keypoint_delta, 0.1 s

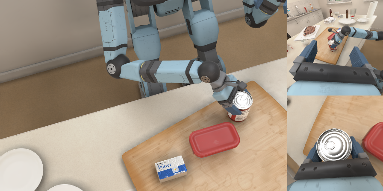R 270 1172 632, 67 64 -37, -49 0 -87, 74. L 373 948 887, -55 14 -82, -76 33 56, 94. Camera 2192, -6 86 50, 100 7 0

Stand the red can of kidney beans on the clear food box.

R500486500495500491505500509
